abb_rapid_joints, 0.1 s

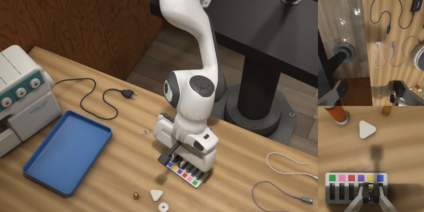R joints 27 57 8 71 -33 38 -121, 752 52 31, 38 -3 -92, -9 -100 0, 8. L joints -2 -12 -3 139 1 52 88, 520 399 230, 2 -2 -100, 100 6 2, 80. Camera 1202 385 1141, -43 -37 -83, -58 82 -6
T_ROB_R: MoveAbsJ [26.6,57.3,8.0,70.9,-32.7,37.7,-121.5], vmax, fine, tool0;
T_ROB_R: g_MoveTo 7.9;
T_ROB_L: MoveAbsJ [-2.4,-12.3,-2.8,139.2,0.8,52.0,87.6], vmax, fine, tool0;
T_ROB_L: g_MoveTo 80.0;

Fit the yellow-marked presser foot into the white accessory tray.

T_ROB_R: MoveAbsJ [26.8,57.4,7.7,71.0,-32.8,37.6,-120.8], vmax, fine, tool0;
T_ROB_R: g_MoveTo 5.1;
